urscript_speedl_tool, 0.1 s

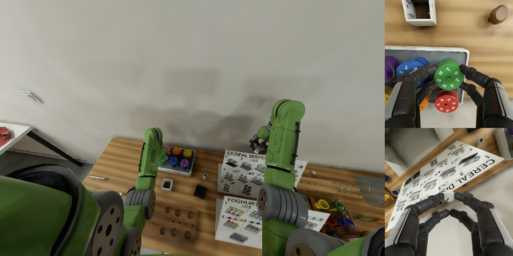R 337 563 338, 0 100 0, -75 0 66, 17, tips 18 -16 147, 18 17 147, -18 8 143, -18 -6 143. L -200 784 390, 0 100 -1, -98 0 19, 38, tips 20 26 146, 18 -28 146, -18 -28 146, -18 27 146. Base. Camera 884, 0 77 64, 100 0 0

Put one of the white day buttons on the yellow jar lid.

speedl(in_tool([0.059, 0.120, 0.005, 0.00, 0.00, -0.26]), a=5) # right
rq_move(251) # right
set_thumb([0.000, 0.000, 0.000]) # right
set_index([0.000, 0.000, 0.000]) # right
set_middle([0.000, 0.000, 0.000]) # right
set_ring([0.000, 0.000, 0.000]) # right
speedl(in_tool([0.000, -0.002, 0.013, 0.00, 0.00, 0.00]), a=5) # left
rq_move(186) # left
set_thumb([0.005, 0.080, 0.020]) # left
set_index([0.000, -0.117, 0.032]) # left
set_middle([0.000, -0.117, 0.032]) # left
set_ring([0.000, 0.110, 0.031]) # left
set_base([0.000, 0.000, 0.00])
